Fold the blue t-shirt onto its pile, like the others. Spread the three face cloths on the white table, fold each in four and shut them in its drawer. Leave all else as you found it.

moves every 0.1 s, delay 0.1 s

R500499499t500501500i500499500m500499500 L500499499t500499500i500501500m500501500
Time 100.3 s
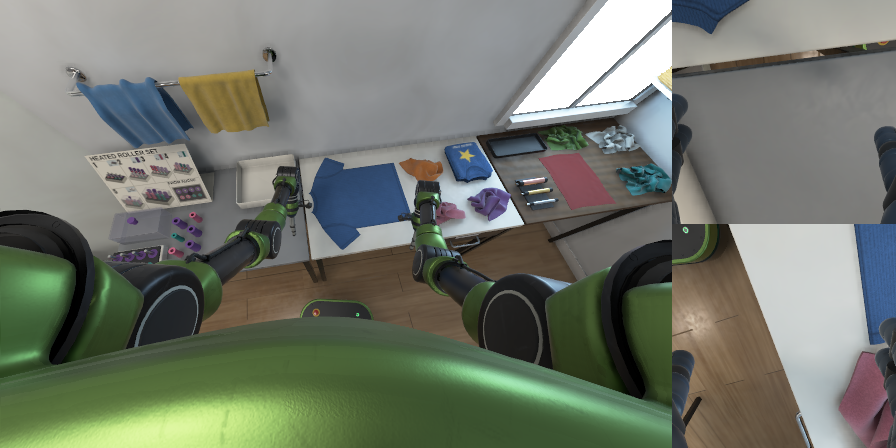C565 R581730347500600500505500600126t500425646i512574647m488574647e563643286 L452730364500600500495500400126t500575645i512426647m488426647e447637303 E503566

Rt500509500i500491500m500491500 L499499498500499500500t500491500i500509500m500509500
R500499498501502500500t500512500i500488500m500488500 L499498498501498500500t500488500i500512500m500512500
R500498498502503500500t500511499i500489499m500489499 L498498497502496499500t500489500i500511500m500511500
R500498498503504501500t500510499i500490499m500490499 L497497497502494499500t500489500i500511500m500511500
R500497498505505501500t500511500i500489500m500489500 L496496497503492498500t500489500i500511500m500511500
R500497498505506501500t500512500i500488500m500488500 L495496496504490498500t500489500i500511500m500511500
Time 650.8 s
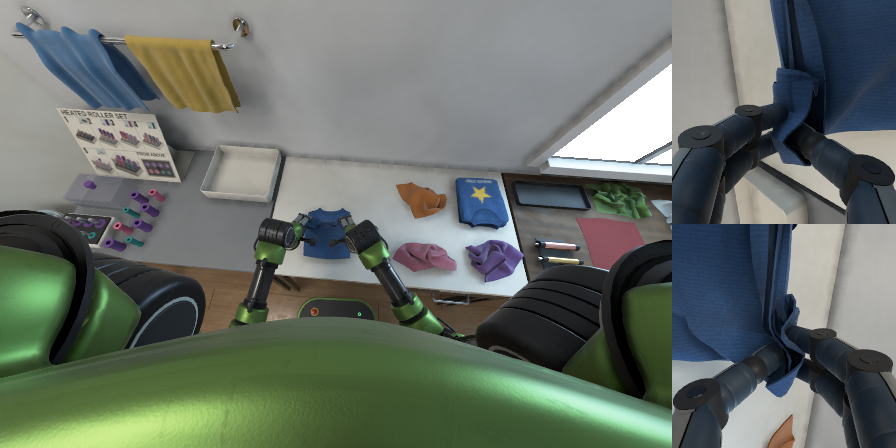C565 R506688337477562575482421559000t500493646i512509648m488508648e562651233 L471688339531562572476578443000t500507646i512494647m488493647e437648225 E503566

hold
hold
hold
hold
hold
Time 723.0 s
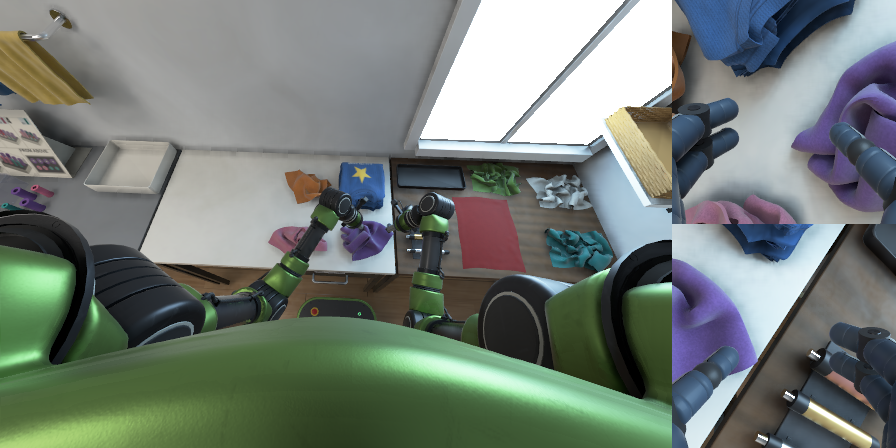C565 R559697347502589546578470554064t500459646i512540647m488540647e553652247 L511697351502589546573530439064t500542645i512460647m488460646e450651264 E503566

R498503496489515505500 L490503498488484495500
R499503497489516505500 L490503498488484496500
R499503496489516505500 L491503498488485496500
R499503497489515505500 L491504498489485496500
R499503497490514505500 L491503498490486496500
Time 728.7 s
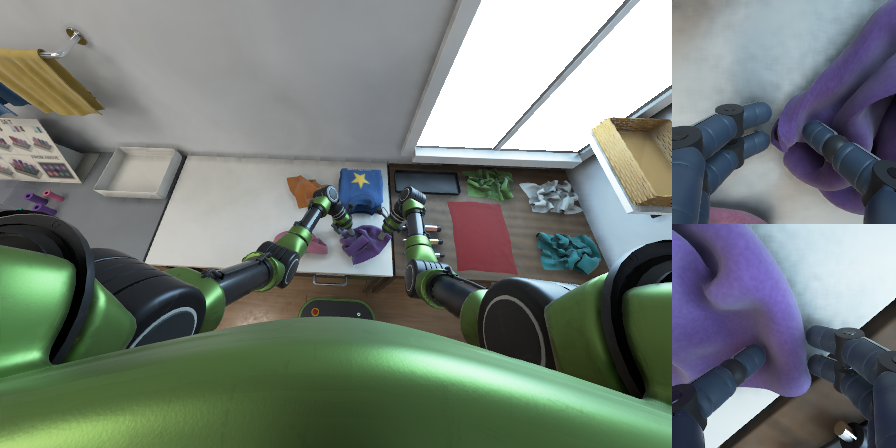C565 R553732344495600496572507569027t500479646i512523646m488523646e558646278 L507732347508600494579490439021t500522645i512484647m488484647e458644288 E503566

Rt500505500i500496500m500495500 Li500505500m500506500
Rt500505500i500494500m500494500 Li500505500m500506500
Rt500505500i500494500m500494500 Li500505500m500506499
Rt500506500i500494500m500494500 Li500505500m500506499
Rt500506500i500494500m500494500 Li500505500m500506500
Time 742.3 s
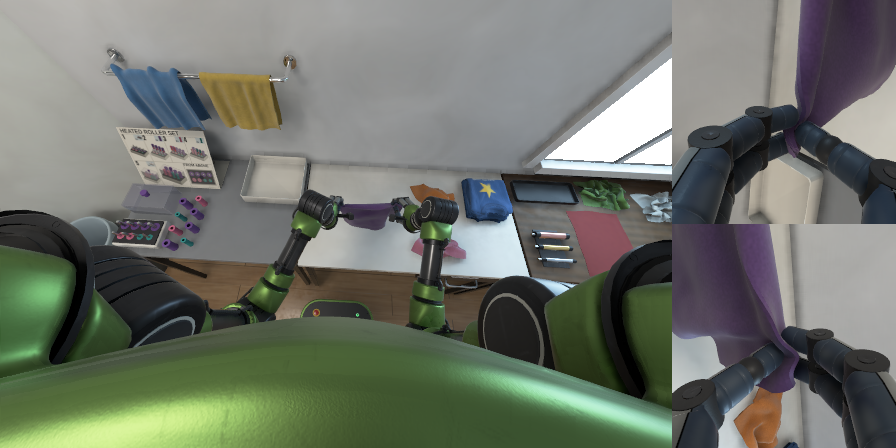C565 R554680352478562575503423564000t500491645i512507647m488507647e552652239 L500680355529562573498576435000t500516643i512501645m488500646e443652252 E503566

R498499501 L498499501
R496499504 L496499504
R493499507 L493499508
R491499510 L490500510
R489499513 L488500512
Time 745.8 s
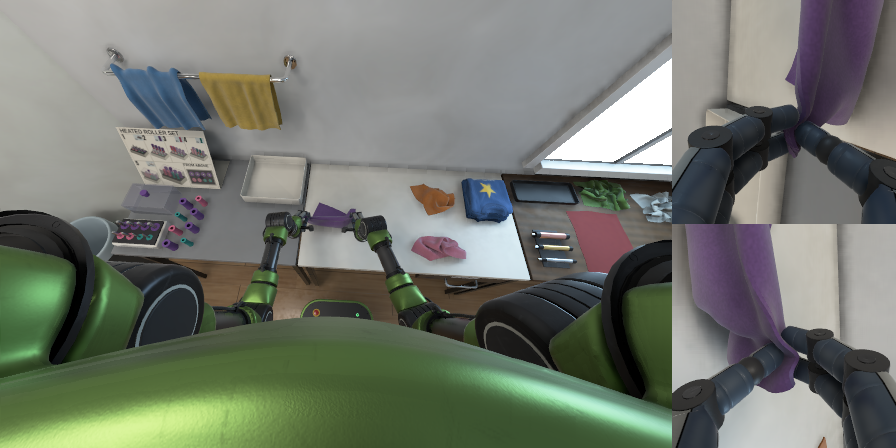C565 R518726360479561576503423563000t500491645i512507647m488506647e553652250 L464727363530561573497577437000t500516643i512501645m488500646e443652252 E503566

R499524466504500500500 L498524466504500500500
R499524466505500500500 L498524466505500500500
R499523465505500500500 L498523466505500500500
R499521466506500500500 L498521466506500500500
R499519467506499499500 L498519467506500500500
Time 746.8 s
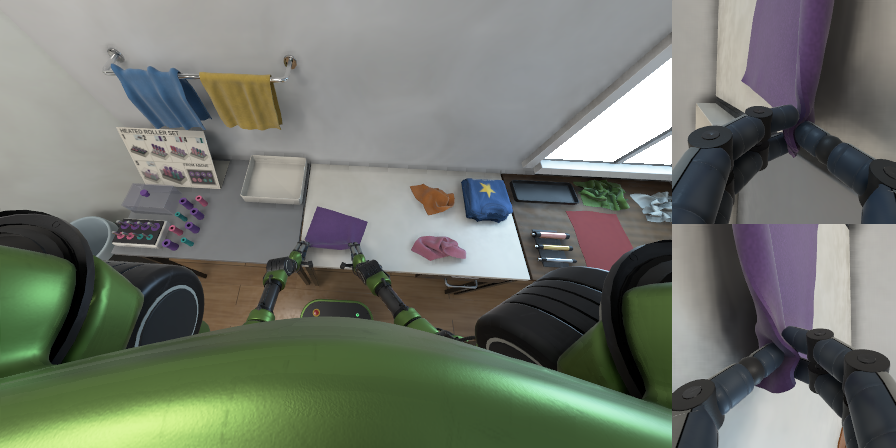C565 R517744332479549585502414551000t500492645i512507648m488507647e561651233 L463745336530549582498586450000t500516643i512501645m488500646e442649231 E503566

R499507484503500500500 L499507484503501500500
R500505487 L499506487502500500500
R500503491502500500500 L499504490502500500500
R500502494
hold
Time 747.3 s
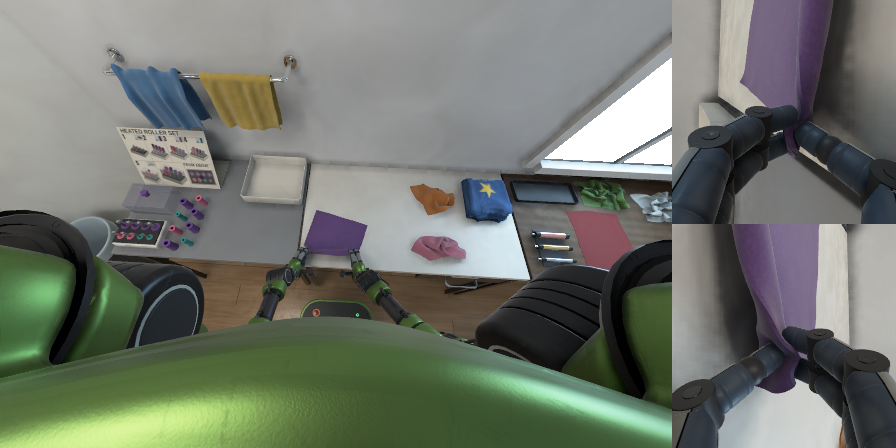C565 R517747327479546587503412547000t500492645i512507648m488507647e564650232 L463747330531545584498588453000t500516643i512501645m488500646e442648228 E503566

L500500499
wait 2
Rt500524486
Rt500514492i500488493m500489494
Rt500495499i500507498m500508499
Rt500481501i500518499m500519500
Rt500478502i500522500m500522500
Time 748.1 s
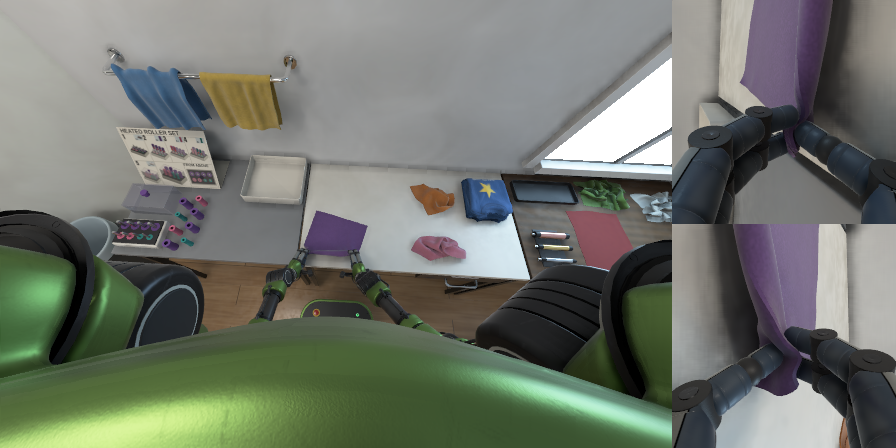C565 R516747326479545587503412547004t500489644i512510646m488511646e564650232 L463747329531545584498588453000t500516643i512501645m488500646e442648227 E503566

Rt500481501i500518500m500517500
Rt500493500i500508500m500508500
Rm500502500
hold
Rt500501500
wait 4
R501500500
hold
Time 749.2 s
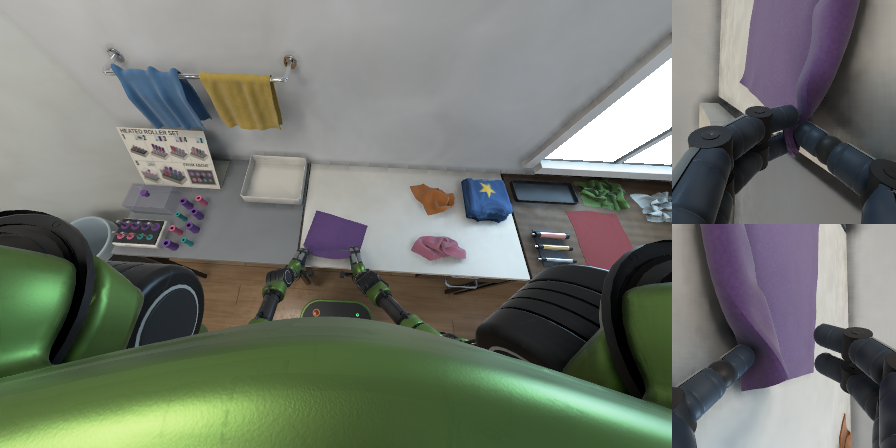C565 R517747326479545587502412547042t500470646i512529647m488529647e564650231 L463747329531545584498588453000t500516643i512501645m488500646e442648227 E503566

hold
hold
R501499495
R501499490
R502497484
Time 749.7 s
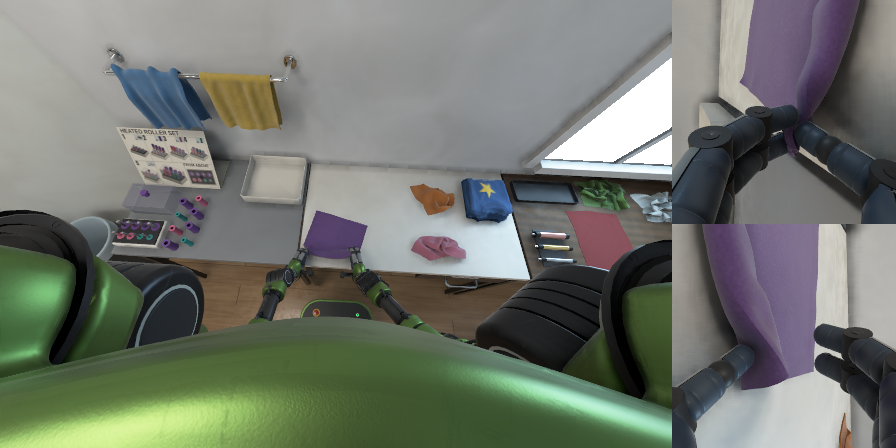C565 R517747325479545587503412547042t500470646i512529647m488529647e564650231 L463747329531545584498588453000t500516643i512501645m488500646e442648227 E503566

R504495480
R505492482499499500500
R506491486498500500500
R507489493495500500500
R507487496493500500500
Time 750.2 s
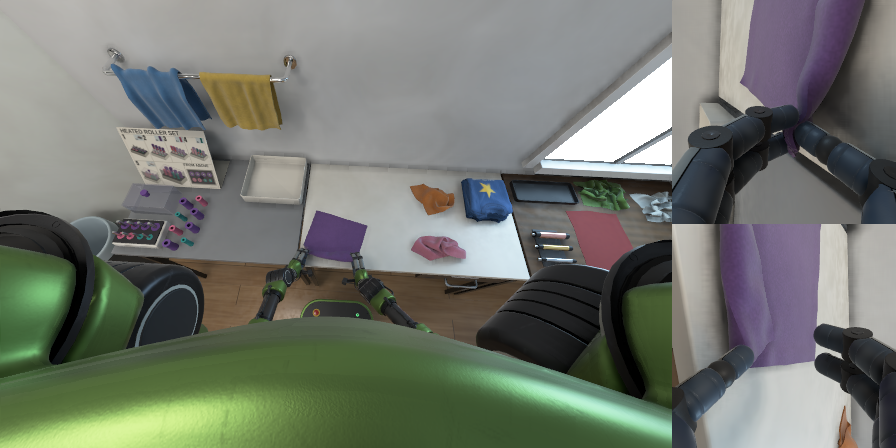C565 R519744318479547586502413549042t500470646i512529647m488529647e570648226 L463747329531545584498588453000t500516643i512501645m488500646e442648227 E503566

R508484498492500501500
R508482498491500501500
R508479499491500501500
R508479499492500500500
R507482500494500500500
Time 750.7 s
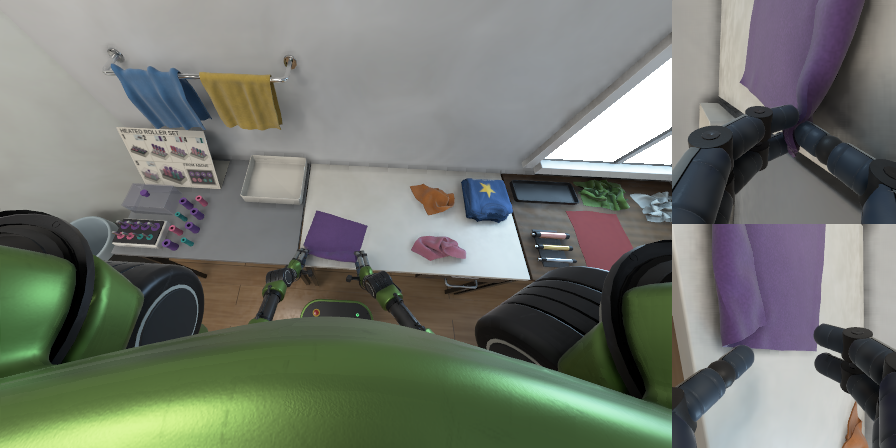C565 R523737317478558579503420560042t500470646i512529647m488529647e569646219 L463747329531545584498588453000t500516643i512501645m488500646e442648227 E503566

R505487500496500500500
R503492500
R501496500499500500500
hold
hold
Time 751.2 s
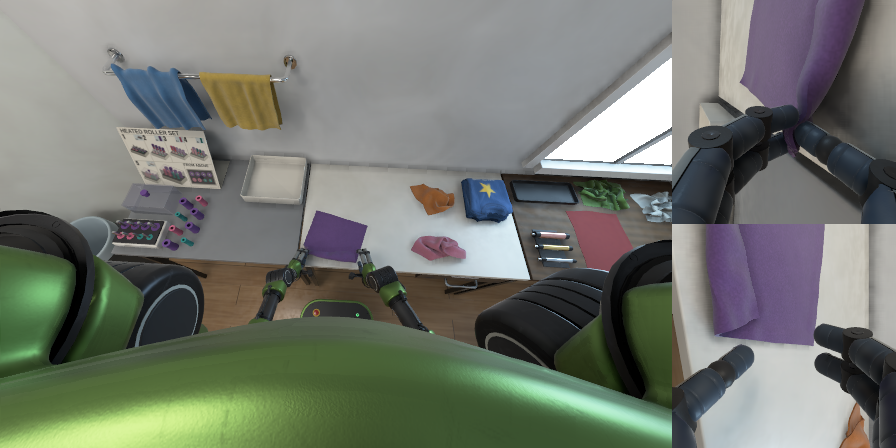C565 R524732317478562575503423564042t500470646i512529647m488529647e568645216 L463747329531545584498588453000t500516643i512501645m488500646e442648227 E503566

hold
R499501500499501500500t500501500i500499500m500499500
R499501501497503501500t500508498i500494499m500494499
R498501503495504501500t500503500i500497500m500497500
R498501505493506501500t500506499i500495499m500495499
R497502506491507502500t500514496i500489497m500489497
R497503507490508502500t500503500i500498500m500498500
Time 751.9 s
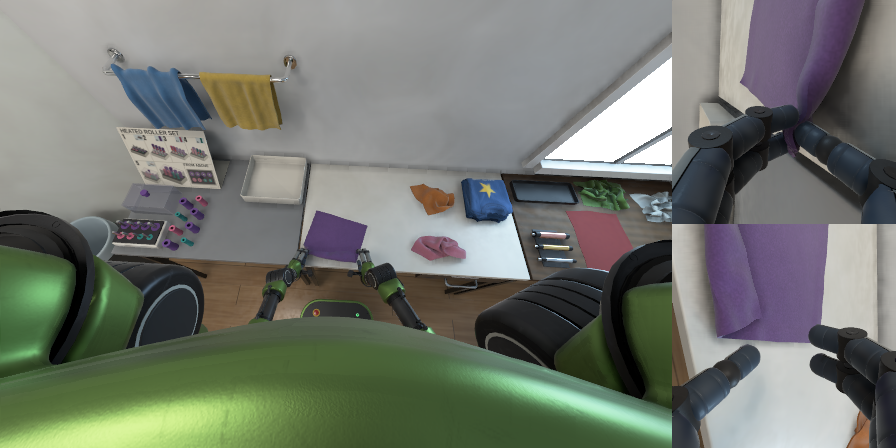C565 R524733318481566573507427568033t500475645i512525646m488525646e567646218 L463747329531545584498588453000t500516643i512501645m488500646e442648227 E503566

R496504508488510502500t500496501i500502501m500502501
R496504509486511502500t500492503i500505502
R495505510485512503500
R495505510485513503500
R495506509484513503500
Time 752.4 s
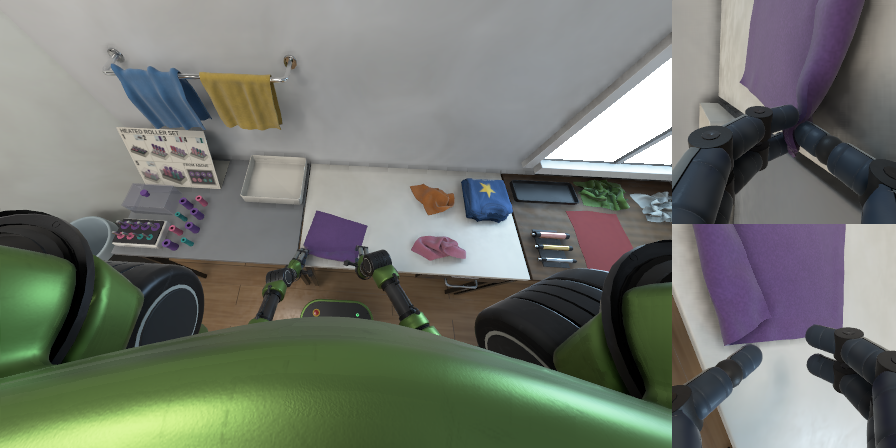C565 R522735322489578561521442578031t500475646i512524646m488524646e562649227 L463747329531545584498588453000t500516643i512501645m488500646e442648227 E503566

R495506509484513503500
R496506509484513503500
R496506509484513503500
R496506508484513503500
R496507508484513503500
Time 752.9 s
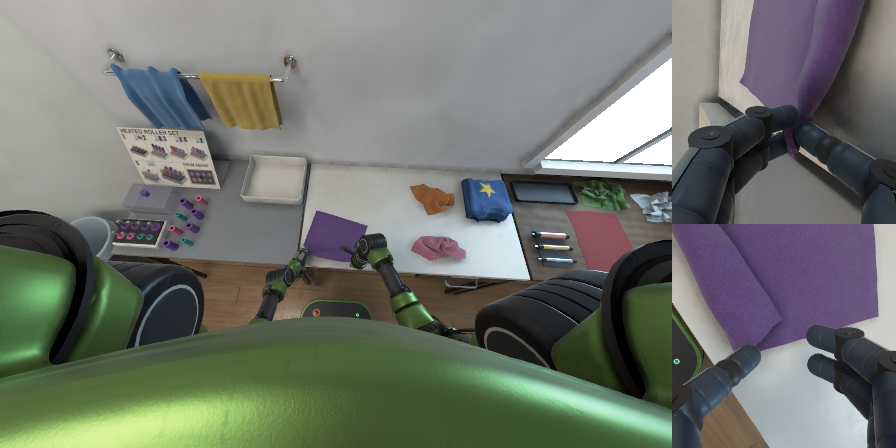C565 R520738325496591542540463584032t500475646i512524647m488524646e556652240 L463747329531545584498588453000t500516643i512501645m488500646e442648227 E503566

R496507507485512503500
R496507507486511503500
R496508506488510502500
R496509506489509501500
R496509506489508501500
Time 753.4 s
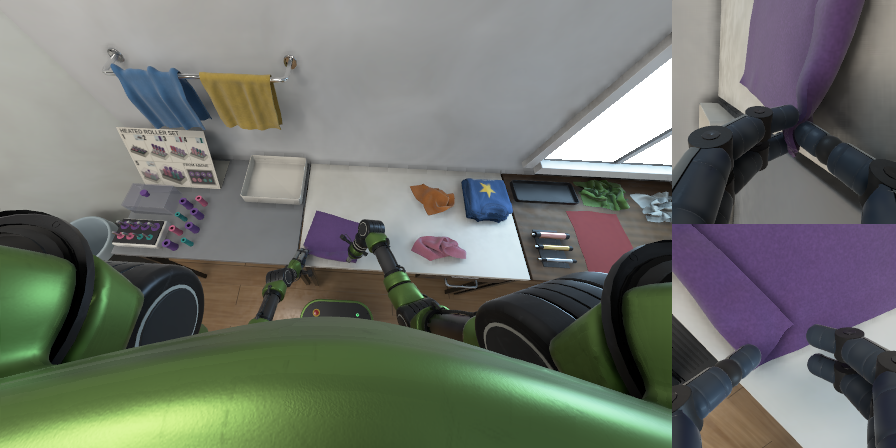C565 R518742328498598520557485581032t500475646i512524647m488524646e552652255 L463747329531545584498588453000t500516643i512501645m488500646e442648227 E503566

R496509506489508501500
R497509505489508501500
R497509504489507501500
R498510503491506501500
R499510502493505501500
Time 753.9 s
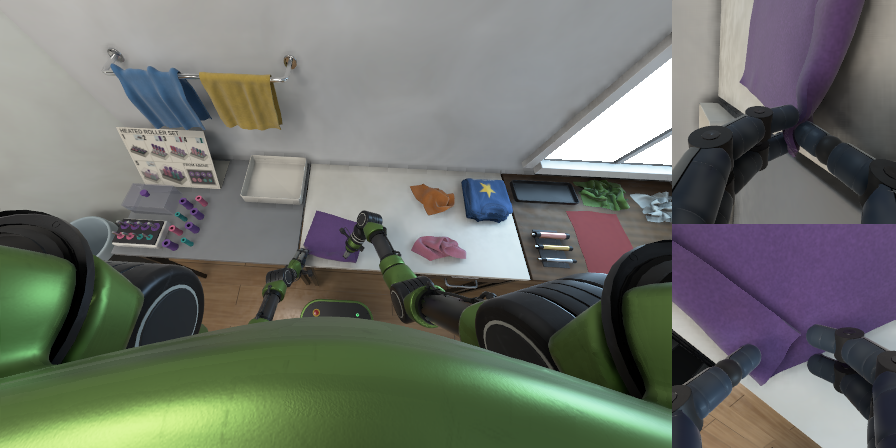C565 R517747331498600503567499574032t500475646i512524647m488524646e548649269 L463747329531545584498588453000t500516643i512501645m488500646e442648227 E503566

R500510500496504501500
R501508499
R501508499
R500507499
R500506499
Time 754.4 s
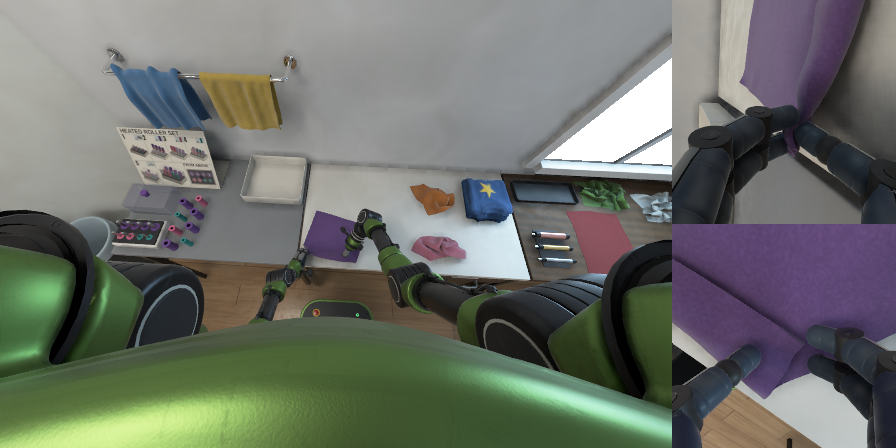C565 R517751331497600496571505570032t500475646i512524647m488524646e547647276 L463747329531545584498588453000t500516643i512501645m488500646e442648227 E503566

R500505499
R500504500
hold
R500501499
hold
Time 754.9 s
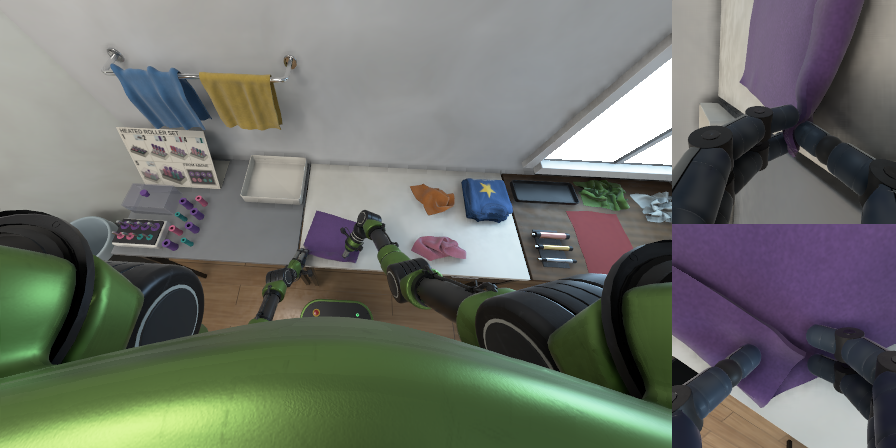C565 R516754331497600497571505570032t500475646i512524647m488524646e546646279 L463747329531545584498588453000t500516643i512501645m488500646e442648227 E503566

Rt500500499
hold
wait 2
Rt500504500i500495500m500496500
hold
Ri500495500m500496500
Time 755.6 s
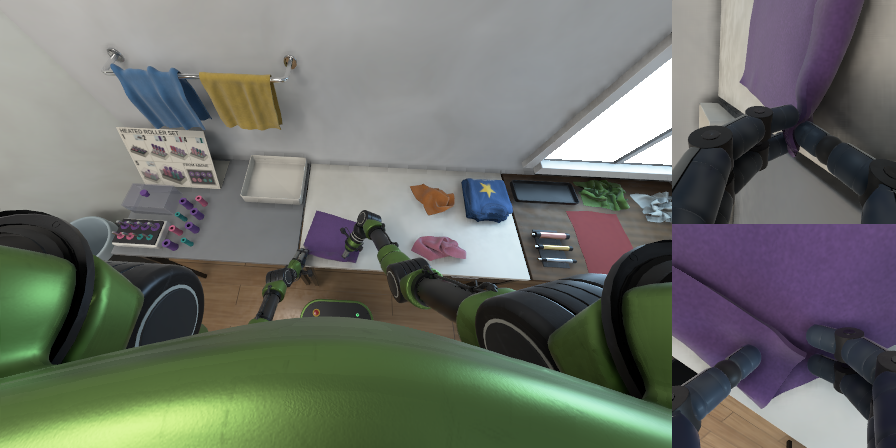C565 R516754331497600497571505570031t500475645i512523647m488523646e546646279 L463747329531545584498588453000t500516643i512501645m488500646e442648227 E503566

Rt500504500i500495500m500496500
Ri500495500m500496500
Rt500504500i500495500m500496500
Rt500504500i500495500m500496500
Rt500504500i500495500m500496500
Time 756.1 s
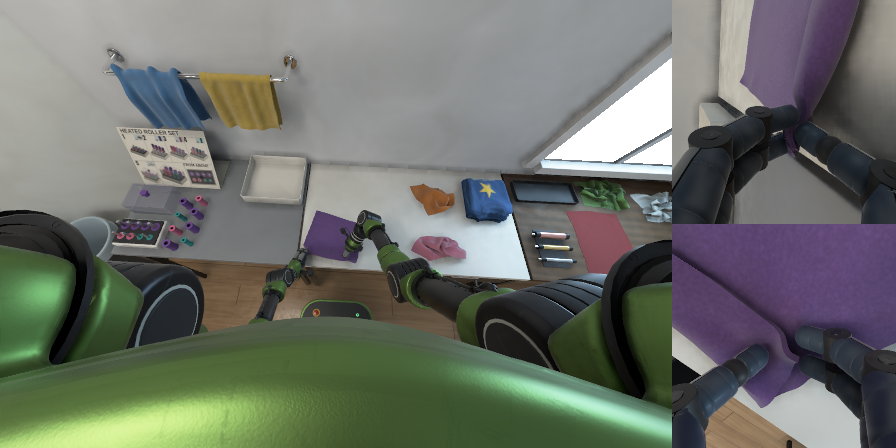C565 R516754331497600497571505570019t500481645i512516647m488517646e546646279 L463747329531545584498588453000t500516643i512501645m488500646e442648227 E503566

Rt500504500i500495500m500496500
Rt500504500i500494500m500496500
Rt500505500i500494500m500495500
Rt500505500i500494500m500495500
Rt500505500i500494500m500495500
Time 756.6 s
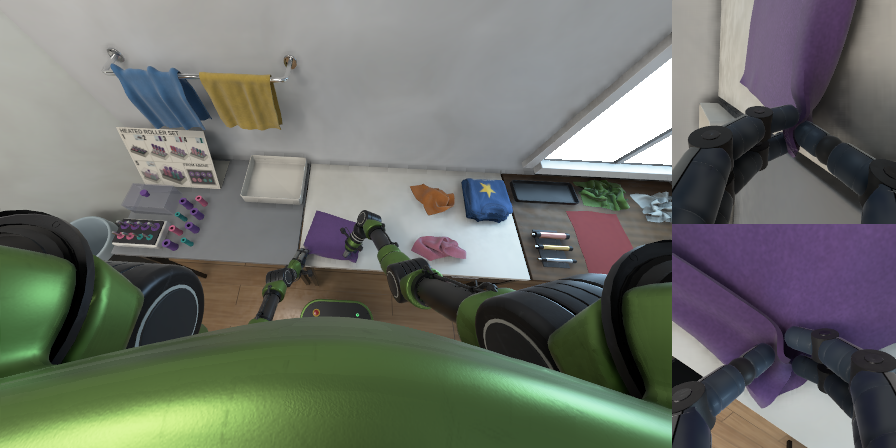C565 R516754331497600497571505570008t500485646i512508647m488512647e546646279 L463747329531545584498588453000t500516643i512501645m488500646e442648227 E503566

Rt500506500i500494500m500495500
Rt500506500i500495500m500495500
Rt500502499i500496499m500494499
Rm500493499
Rt500505498i500495498m500497499
Rt500515494i500489495m500491496
Rt500524488i500482490m500485491
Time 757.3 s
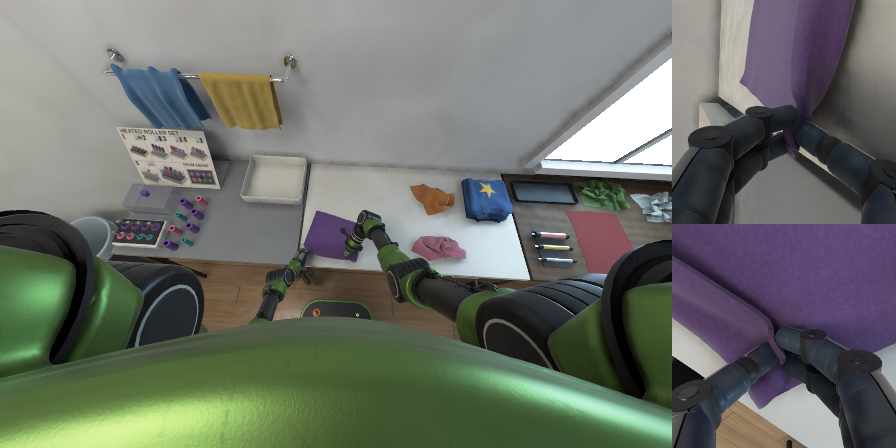C565 R516754331497600497571505570000t500488646i512503648m488505647e546646279 L463747329531545584498588453000t500516643i512501645m488500646e442648227 E503566

Rt500528484i500478488m500480489
Ri500479488m500481489
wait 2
R501498499501499500500 L500499499
R501496498502499500500 L500498499499500500500
R500494497504498499500 L500496499
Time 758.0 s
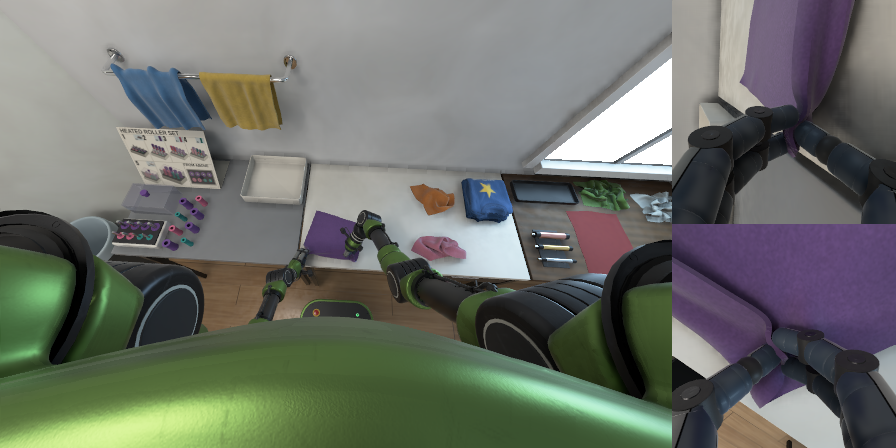C565 R516753331496600497571505571000t500490646i512501647m488505646e547646278 L463747329531545584498588453000t500516643i512501645m488500646e442648227 E503566

R500492497505497499500 L500495499498500500500
R500490496506496499500 L500494499498500501500
R501488496508496500500 L501492500498500501500
R501486496509496500500 L501490501497500500500
R501483496510495499500 L501489501497500500500
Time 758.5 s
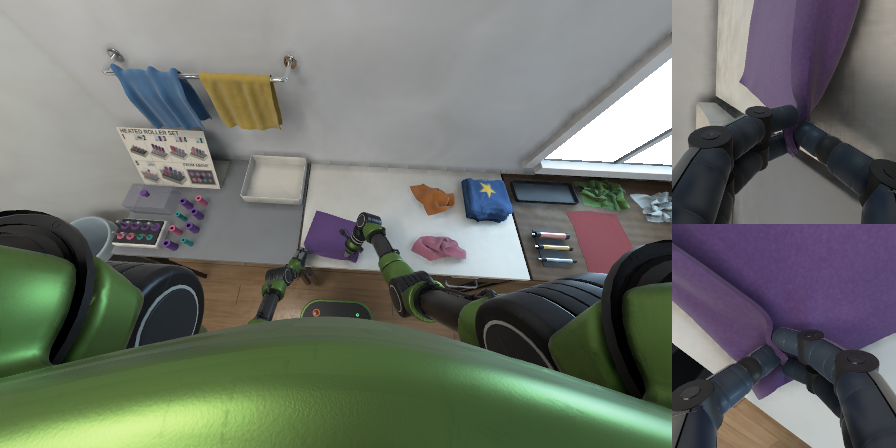C565 R516750330497600505567498574000t500490645i512501647m488505646e548649269 L463745329531548582497587451000t500516643i512501645m488500646e442648226 E503566

R501481496511494499500 L501487501497500500500
R501479497513493499500 L502485501496500501500
R502477497514492499500 L502482502496500500500
R502475498514491499500 L502481503496500500500
R503474500515490498500 L503479505496500500500
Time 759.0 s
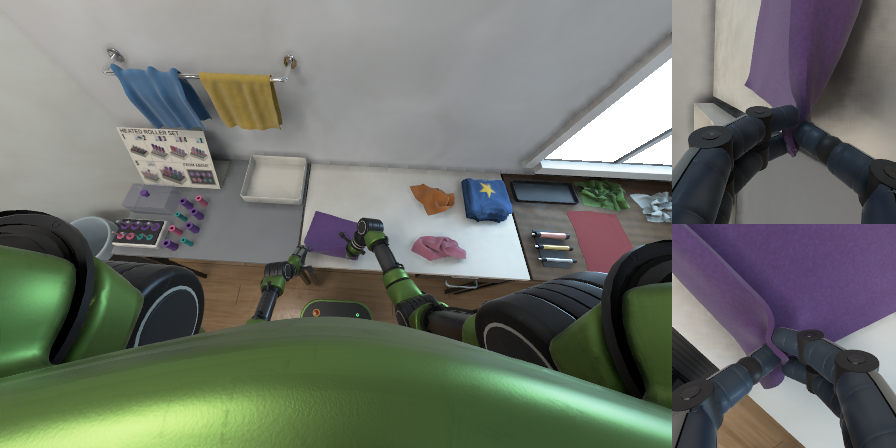C565 R517741330497597523560483579000t500490645i512501647m488504646e552652254 L463739330530553579497584446000t500516643i512502645m488500646e441647224 E503566

R503473504516488498500 L504477508497500501500
R504472508516487497500 L504474512497500501500
R505471511516487497500 L504472515497500500500
R506471514516487497500 L505471519497500500500
R506471516516487498500 L505470520497500500500
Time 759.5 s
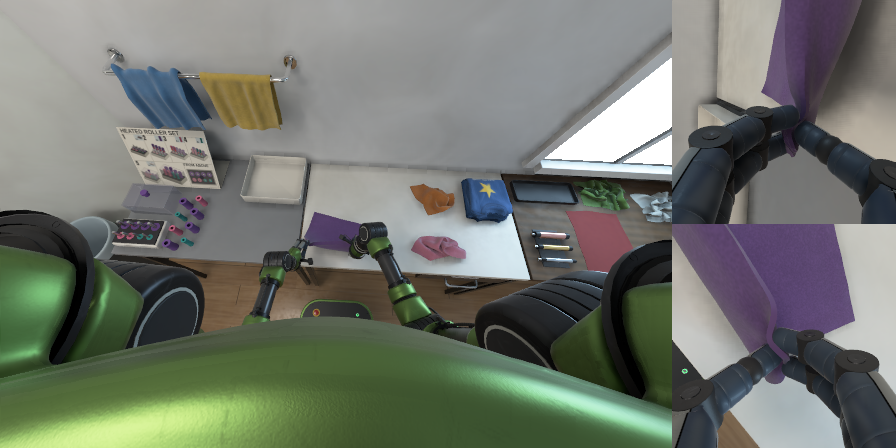C565 R518729333494589545544462582000t500490645i512500647m488504646e555652243 L465729334530557576497581441000t500516643i512502645m488500646e440647224 E503566

R506471518516487498500 L505470521497501500500
R506471519515487497500 L505469522497500500500
R506471519514488497500 L505470522497500500500
R506471520513489497500 L505470522
R506470521510491497500 L504470523
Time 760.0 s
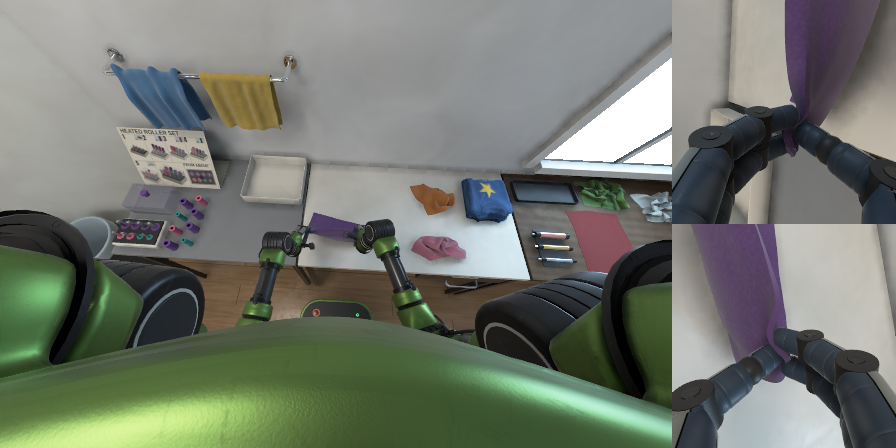C565 R521715341486577562525442577000t500490645i512500646m488504646e556651238 L467715344530561573497578437000t500516643i512502645m488500646e441649230 E503566

R505469522508494497500 L505468524
R505467523506495497500 L505467524499500500500
R505467524506496497500 L505466525
R505468526506496497500 L505467526
R505469528506496497500 L505468527
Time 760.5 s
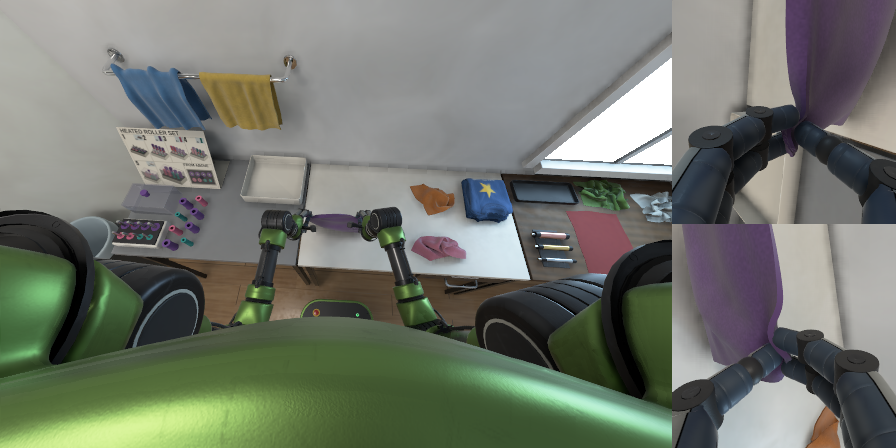C565 R523701352481569570514432571000t500491645i512500646m488504646e555652242 L469701355530562572497577436000t500516643i512502645m488500646e442651240 E503566

R505471529505496497500 L505471528
R505474529505496497500 L505474529
R505479530505495497500 L504479530
R505484530505496497500 L504484530
R505488531503497498500 L504488531
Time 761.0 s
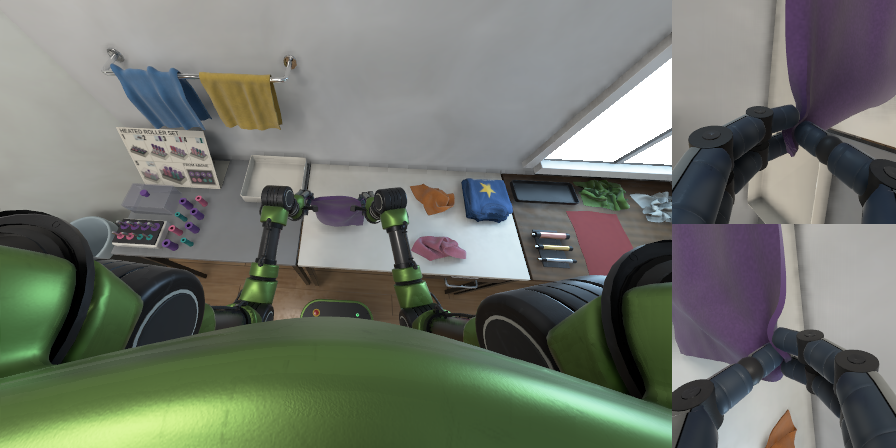C565 R525688366479564574506425566000t500491645i512500646m488504646e553652252 L472689368530562572497576436000t500516643i512502645m488500646e444652254 E503566

R504491531 L504491531
R504493532499500500500 L504493532499500500500
R504495532 L504494532
R504496530499500500500 L504495531
R504496528 L503496528499500501500
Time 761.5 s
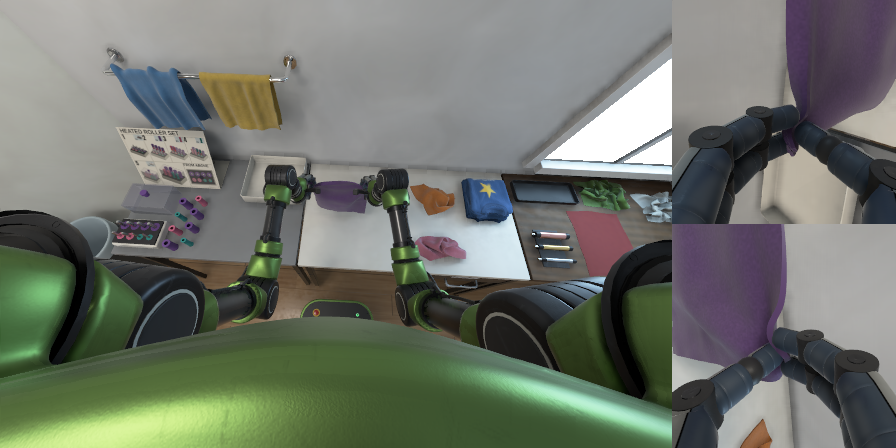C565 R527685380478563574504424565000t500491645i512500646m488504646e551650266 L474685383530563572497576435000t500516643i512502645m488500646e446650270 E503566

R503497525499500500500 L503497525
R503497522 L502497522499500500500
R502498518 L502498518499500500500
R502498516 L501498515
R502498512 L501498512
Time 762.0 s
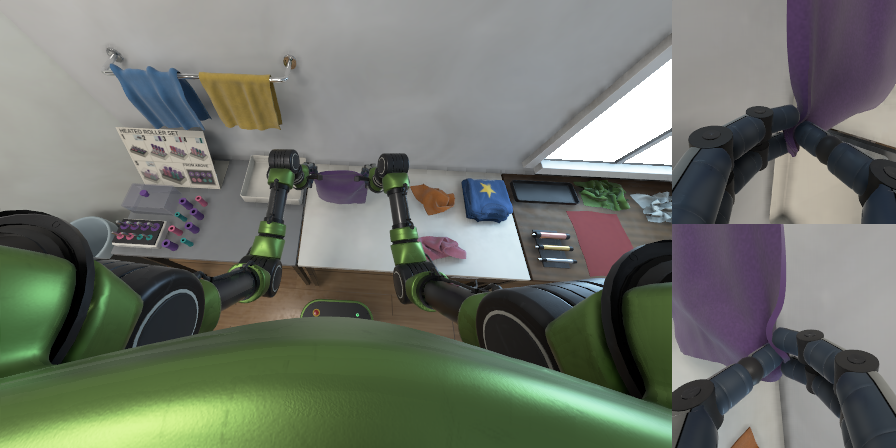C565 R528684392478564574504425566000t500491645i512500646m488504646e550647277 L475684395530564571497575434000t500516643i512502645m488500646e447647282 E503566

R501498509 L501498509
hold
R500499501 L500499501
hold
hold
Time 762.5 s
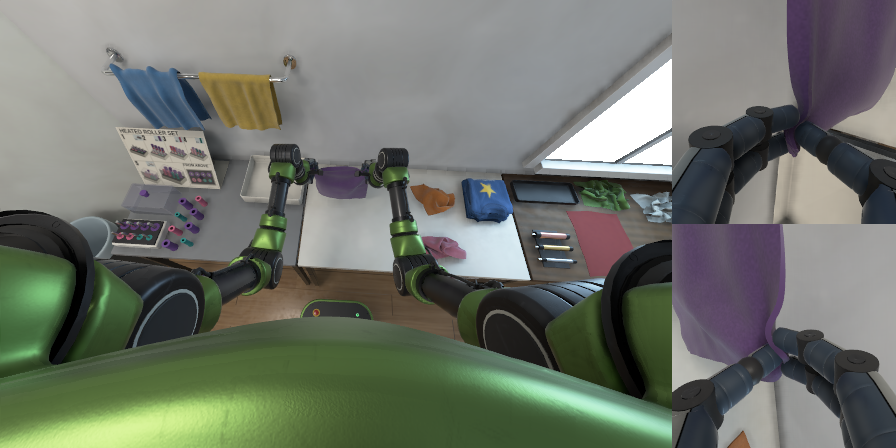C565 R529684396478564574504425566000t500491645i512500646m488504646e550645281 L475684399530564571497575433000t500516643i512502645m488500646e448646286 E503566

R500499499499500500500
hold
hold
L501499499
hold
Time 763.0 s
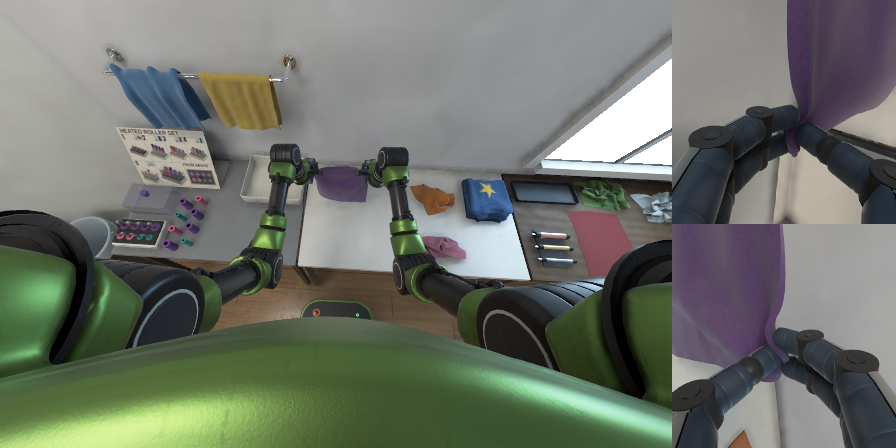C565 R529684396478565573504426567000t500491645i512500646m488504646e550645282 L475684399530564571497575434000t500516643i512502645m488500646e448645286 E503566

hold
hold
hold
hold
hold
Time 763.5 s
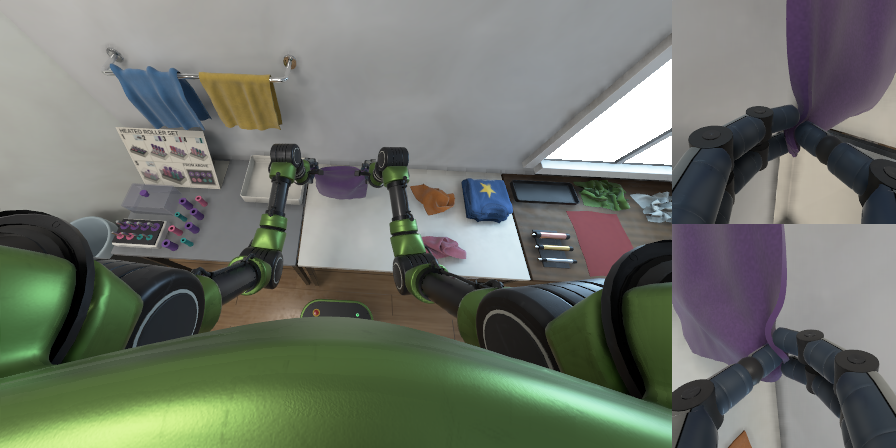C565 R529684396478565573504426567000t500491645i512500646m488504646e550645282 L475684399530564571497575434000t500516643i512502645m488500646e448645286 E503566

hold
hold
hold
hold
hold
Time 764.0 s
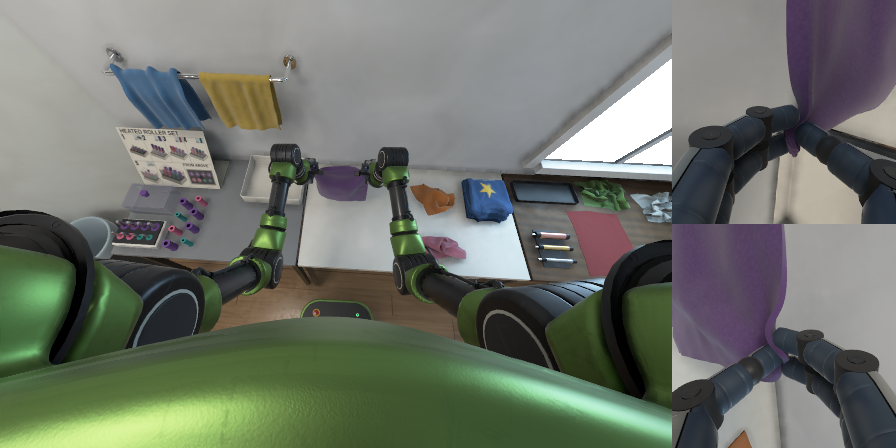C565 R529684396478565573504426567000t500491645i512500646m488504646e550645282 L475684399530564571497575434000t500516643i512502645m488500646e448645286 E503566

hold
hold
hold
hold
R501502498 L500502499499501500500
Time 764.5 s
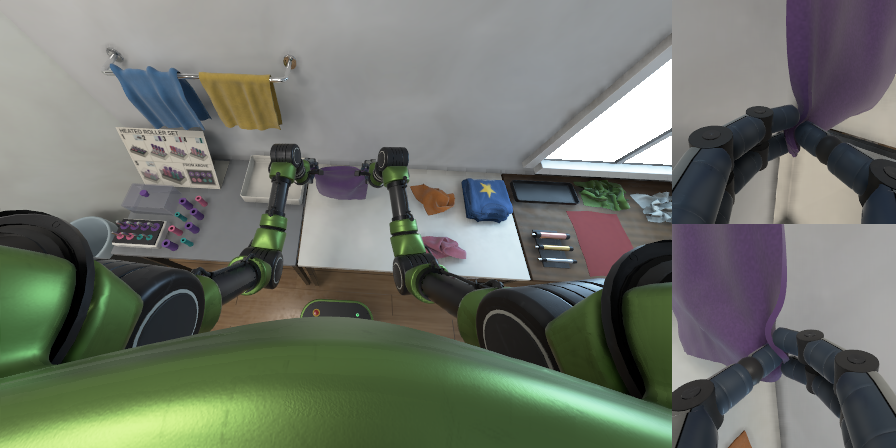C565 R529684396478565573504426567000t500491645i512500646m488504646e550645282 L475684399530564571497575434000t500516643i512502645m488500646e448645286 E503566

R502506498 L499506499
R503511499499500500500 L499511499498500500500
R503514499498500500500 L499515499
R503517499498500500500 L499517498498500500500
R503520497498500500500 L499520497498500500500
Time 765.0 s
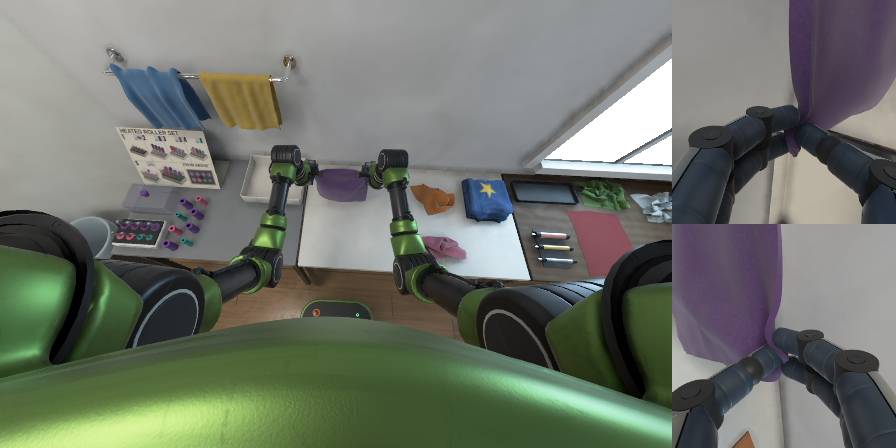C565 R529687396478566572504427568000t500491645i512500646m488504646e550645282 L475687399530565569497573432000t500516643i512502645m488500646e448645287 E503566

R502522491 L498522491
R501524484 L498524484
R499525476 L498525475
R499525472 L498525470
R499526470 L498526469
